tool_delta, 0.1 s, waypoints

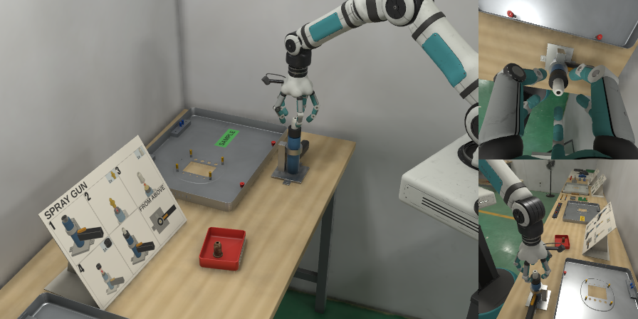R 172 971 1764, -1 100 0, 91 0 41, 69, tips 0 -43 146, 40 -13 146, 25 34 146, -25 34 147, -40 -13 146. Camera 1191, 0 54 84, 100 1 0

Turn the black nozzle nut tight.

R486504468500500500504t500499500i503499500m501502500r499502500l497499500
